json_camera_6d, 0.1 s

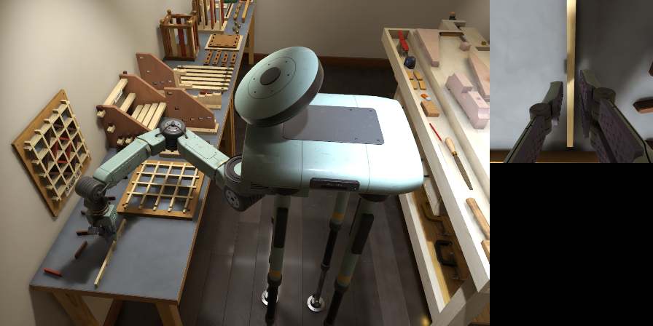R -481 263 1309, 1 73 68, -99 -6 8, 18. Base. Camera 1133, -1 -74 -68
{"arm": {"position": [-0.481, 0.263, 1.309], "rotation": [-0.105, 0.677, -0.728, -0.994, -0.063, 0.085], "gripper": 0.018}, "base": [0.000, 0.000, 0.000]}

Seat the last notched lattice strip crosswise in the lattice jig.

{"arm": {"position": [-0.480, 0.275, 1.322], "rotation": [-0.106, 0.677, -0.728, -0.994, -0.064, 0.086], "gripper": 0.018}, "base": [0.000, 0.000, 0.000]}
